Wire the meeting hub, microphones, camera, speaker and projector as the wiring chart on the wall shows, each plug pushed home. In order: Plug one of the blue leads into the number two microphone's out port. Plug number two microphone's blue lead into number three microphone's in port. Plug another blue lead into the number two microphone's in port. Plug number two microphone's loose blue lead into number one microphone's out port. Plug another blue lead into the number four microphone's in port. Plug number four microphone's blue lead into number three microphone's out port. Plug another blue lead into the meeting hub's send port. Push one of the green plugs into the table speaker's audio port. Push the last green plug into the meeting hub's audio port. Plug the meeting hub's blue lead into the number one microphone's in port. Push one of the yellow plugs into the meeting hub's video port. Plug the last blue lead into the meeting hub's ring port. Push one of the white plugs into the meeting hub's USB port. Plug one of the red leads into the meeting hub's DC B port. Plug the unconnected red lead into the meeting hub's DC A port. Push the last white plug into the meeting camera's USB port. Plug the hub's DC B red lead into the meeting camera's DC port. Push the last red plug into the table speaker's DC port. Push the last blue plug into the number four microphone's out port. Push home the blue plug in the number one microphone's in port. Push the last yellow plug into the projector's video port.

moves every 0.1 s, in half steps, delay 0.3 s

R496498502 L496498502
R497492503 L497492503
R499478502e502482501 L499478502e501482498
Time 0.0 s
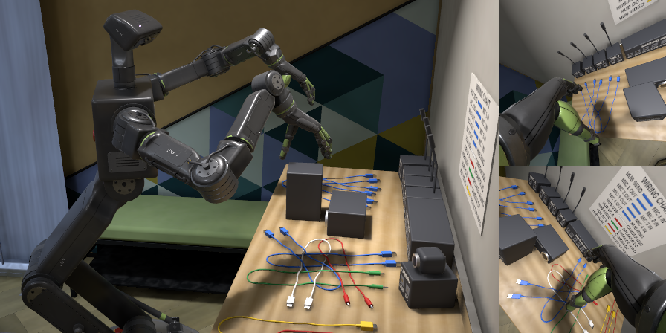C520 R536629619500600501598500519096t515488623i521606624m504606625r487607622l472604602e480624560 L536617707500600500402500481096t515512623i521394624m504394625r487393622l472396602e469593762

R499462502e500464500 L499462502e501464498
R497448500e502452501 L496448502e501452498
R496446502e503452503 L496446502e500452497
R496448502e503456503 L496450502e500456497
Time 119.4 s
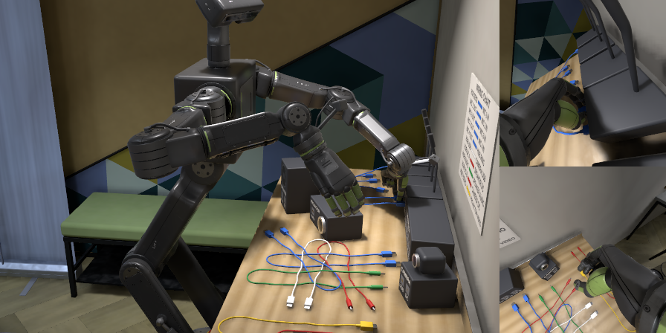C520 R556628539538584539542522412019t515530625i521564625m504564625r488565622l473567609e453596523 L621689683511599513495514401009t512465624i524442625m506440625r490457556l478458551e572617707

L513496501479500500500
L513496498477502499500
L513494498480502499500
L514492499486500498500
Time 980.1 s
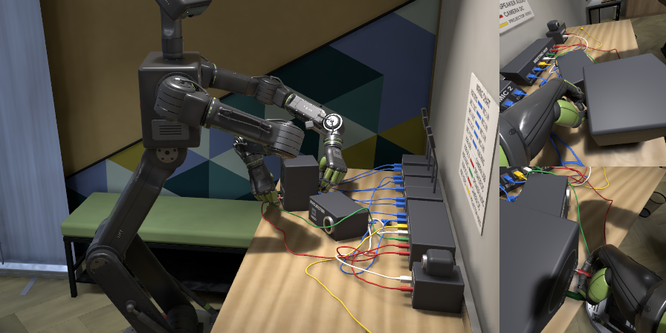C520 R522693686542586530509529405000t517539606i518558609m507545563r490543556l478541551e524624631 L558684691461591485466501594003t515462624i524444625m506444626r490460566l478461560e514619766

R503496497501498498500 L493498496
R503496497501494498500
R503496497500494500500
R504496498500494500500 L494498495i501501501
R504496498
L493498496
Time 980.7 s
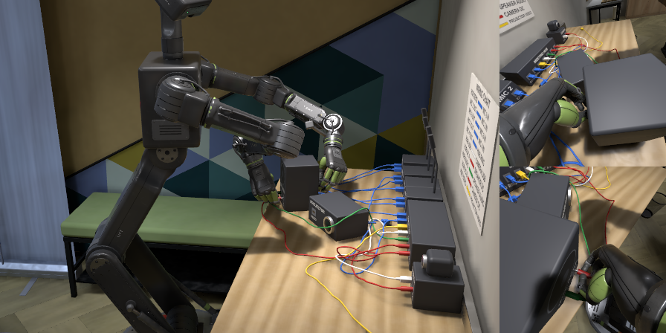C520 R522693686541585532512530405000t517539606i518558609m507545563r490543556l478541551e524624631 L558684691461591485466501594003t515462624i524444625m506444626r490460566l478461560e514619766

Li501499500
hold
Li500498500
hold
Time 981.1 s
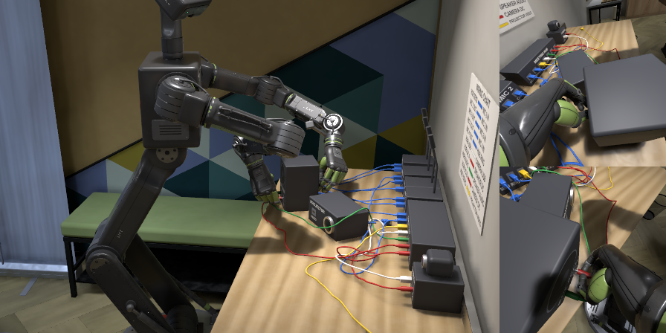C520 R523693686540585533514530406000t517539606i518558609m507545563r490543556l478541551e524623630 L558684691461591485466501594002t515462624i524446626m506444626r490460566l478461560e515619766

hold
R503494500500500503500 Li501498500
R503494500499500507500
R504492498498500509500 Li501498500
R504492498499500507500 L493498496
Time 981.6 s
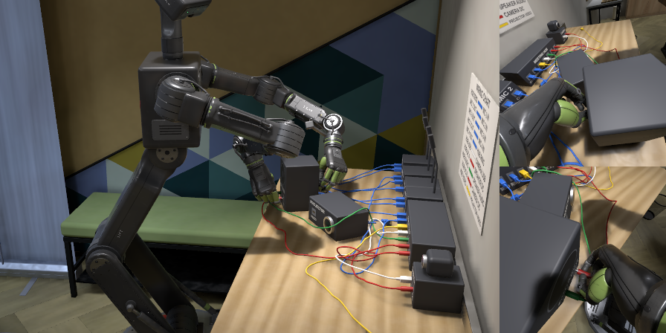C520 R523693686540586533514530405000t517539606i518559609m507545563r490543556l478541551e524623630 L558684691461591485466501594003t515462624i523445625m506444626r490460566l478461560e515619766

hold
hold
hold
R503496500
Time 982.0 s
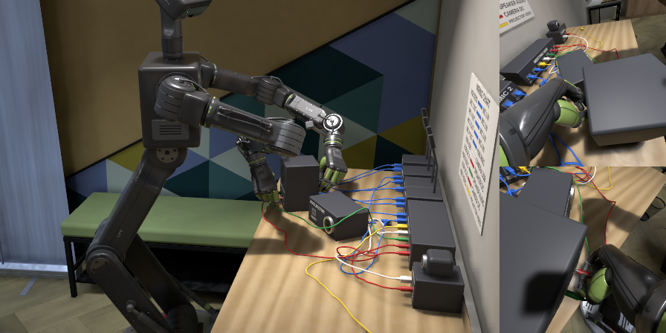C520 R523692686535588532512530405000t517539606i518559609m507545563r490543556l478541551e524622629 L558684691461591485466501594003t515462624i524444625m506444626r490460566l478461560e515619766

R503498500
R503498500500500500500 Li501500501
hold
hold
hold
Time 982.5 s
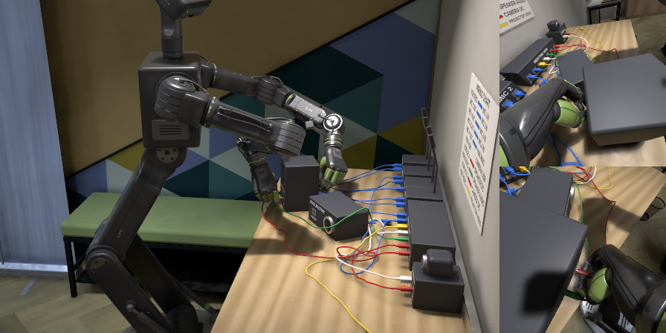C520 R523692686535588532512530405000t517539606i518559609m507545563r490543556l478541551e524622629 L558684691461591485466501594003t515462624i524443625m506444626r490460566l478461560e515619766

R504498498 Li501500500
R504500498
hold
hold
Li500500499
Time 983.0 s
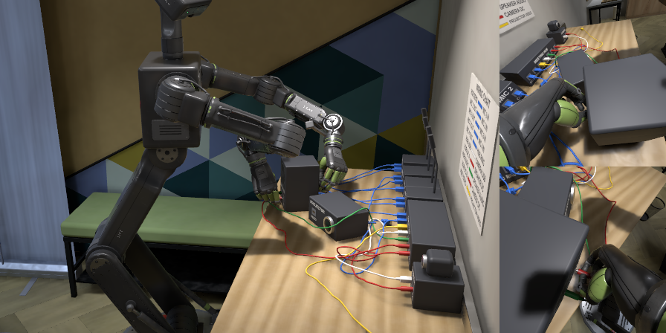C520 R523692686534588532512530405000t517539606i518559609m507545563r490543556l478541551e524622629 L558684691461591485466501594003t515462624i524444626m506444626r490460566l478461560e515619766

hold
Li500501499
hold
hold
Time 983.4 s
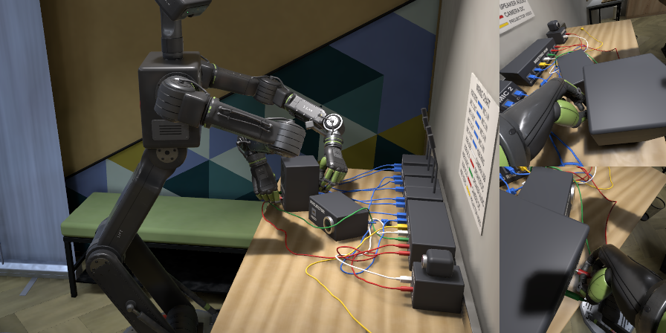C520 R523693686534588532512530405000t517539606i518559609m507545563r490543556l478541551e524622629 L558684691461591485466501594003t515462624i524443625m506444626r490460566l478461560e515619766

R503498500500502500500 L491498498
R506498500 L490498496i501502500
R506498500500504500500 L489498498
L487498497
R506498500
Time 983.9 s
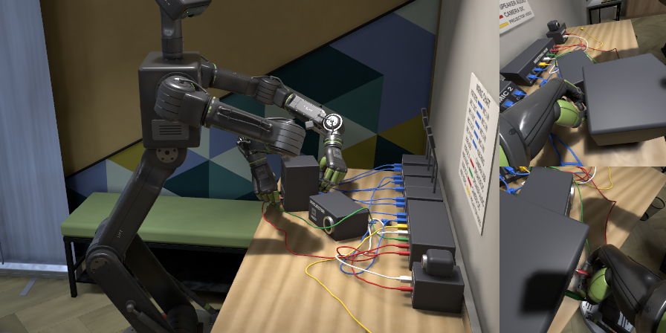C520 R523693686534588532511530405000t517539606i518559609m507545563r490543556l478541551e524622629 L558684691461591485466501594003t515462624i524443625m506444626r490460566l478461560e515619766

hold
hold
R508496499
R508496499500502497500 L484498497
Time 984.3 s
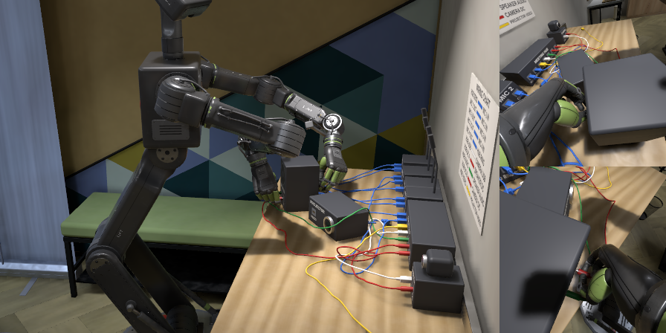C520 R523693686535588531510530405000t517539606i518559609m507545563r490543556l478541551e524622629 L558684691462591485465501594003t515462624i524444625m506444626r490460566l478461560e514619766

R510496501500504497500 Li500502500
R510498501 L483498496
hold
Li501502499
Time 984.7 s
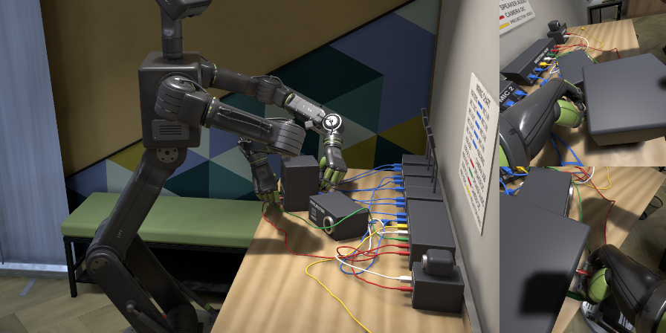C520 R523693686535588531510529405000t516539606i518559609m507545563r490543556l478541551e524622629 L558684691462591485465501594003t515462624i524444626m506444626r490460566l478461560e514619766

hold
R508496499
Li501503499
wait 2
R511496499 Li501503499
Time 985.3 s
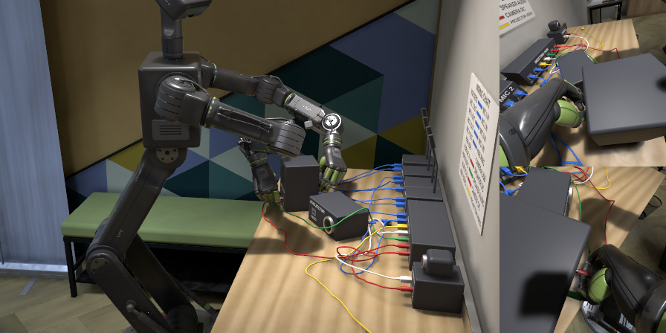C520 R523693686535588530509529405000t516540606i518559609m507545563r490543556l478541551e524623629 L558684691462591485465501594003t515462624i523444626m506444626r490460566l478461560e514619767

L481500494
R513496501
R514496499 L478500494
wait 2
Li502503499
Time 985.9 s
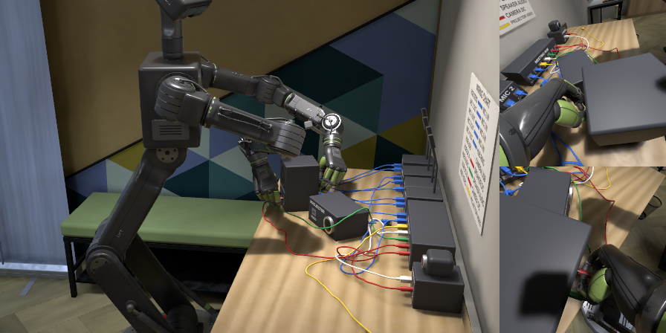C520 R524693686535588530509529405000t516540606i518559609m507545563r490543556l478541551e524622629 L558684691462591485465501594003t515462624i523444625m506444626r490460566l478461560e514619767

hold
hold
hold
hold
R516496500 L477500493
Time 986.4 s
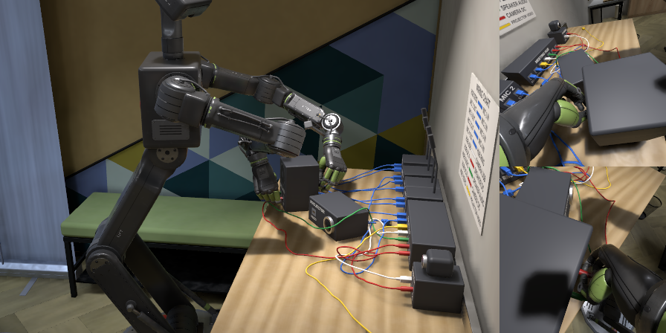C520 R524693686535588531509529405000t515540606i518559609m507545563r490543556l478541551e524622629 L558684691463591485464501593003t515462624i524445625m506444626r490460566l478461560e514619767

L475500492i501501500
R518496500501502498500
Li501499501
hold
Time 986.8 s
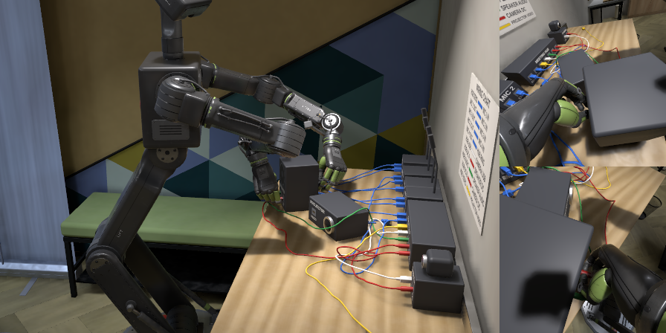C520 R524693686535589531509529405000t515540605i518560609m507545563r490543556l478541551e524622629 L558684691463591485464501593002t515462624i524446625m506444626r490460566l478461560e514619767

L477502493i501498501
hold
Li502498501
Li502498501
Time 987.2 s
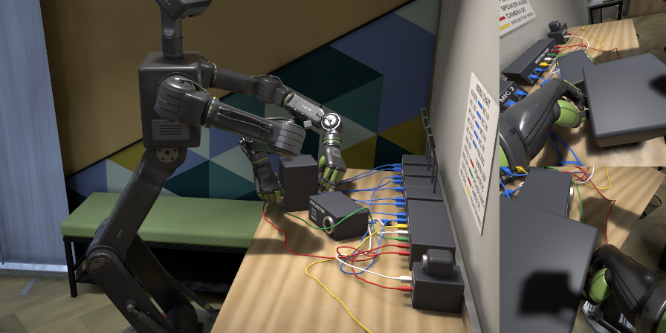C520 R524693686535588531508530405000t515540605i518560608m507545563r490543556l478541551e524622629 L558684691463591485465501594002t515462624i523447625m506444626r490460566l478461560e514619767

Li502497501
R514498499500498497500
L478500489
R515496497500498497500 L476500488i503498500
R517496499501498498500
R517498499501498498500 L478502489
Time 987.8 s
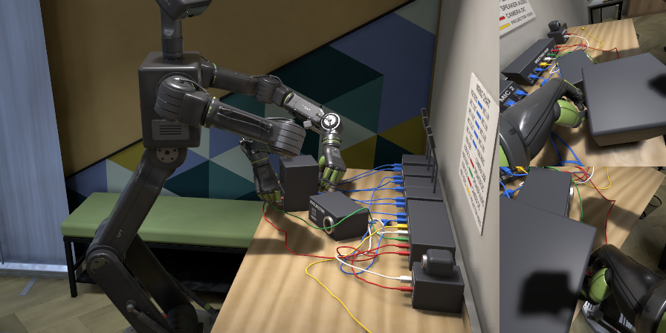C520 R524693686535589531509530405000t515540605i518560608m507545563r490543556l478541551e524622629 L557684692463591485465501594003t515462624i523445626m506444626r490460566l478461560e514619768

hold
Rt508527477i509465472m500500499
R514498499500500497500 Li503498501
hold
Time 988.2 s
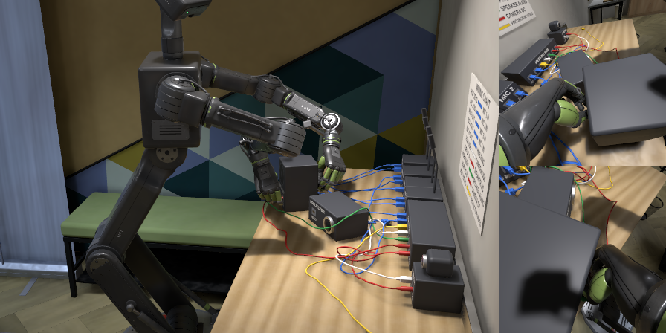C520 R524693686534589532510530405000t514540605i518560608m507545563r490543556l478541551e525622628 L557684691463592485464501593003t515462624i524444625m506444626r490460566l478461560e514619768

R514498499
hold
R511498499 L481500491i502498501
R507498498 L482500493
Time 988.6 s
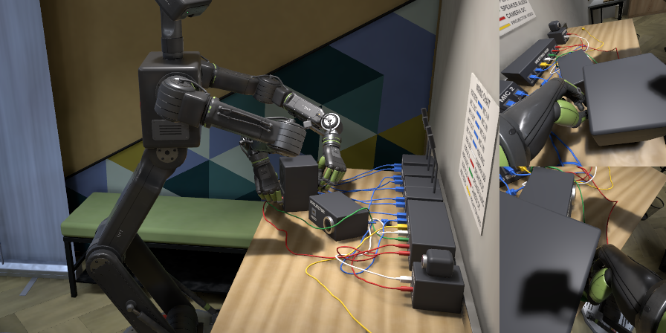C520 R525693686534588532511530405000t513541605i518560608m507545562r490543556l478541551e525622628 L558684691463591485464501593003t515462624i524444625m506444626r490460566l478461560e514619767

R505498497 L487500491
R505498494 L488498490
R505498488 L488496484
R506498484 L489496480
R507498480 L490496475500502503500
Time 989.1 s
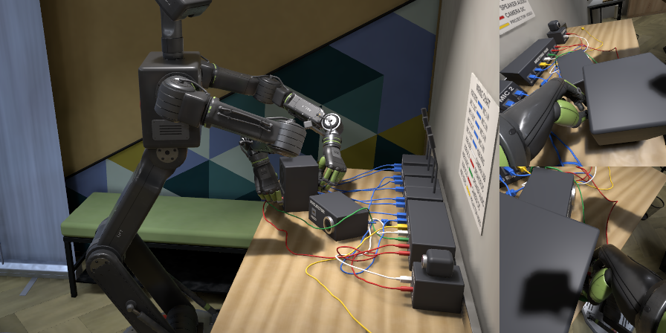C520 R525692685535588532511530405000t513541605i518560608m507545562r490543556l478541551e525622628 L558684691462591485465501594003t515462624i524444626m506444626r490460566l478461560e514619767

R508498475 L490496472i501498500
R508498472 L490496472
R509498471 L490496472
R508500472 L490496475
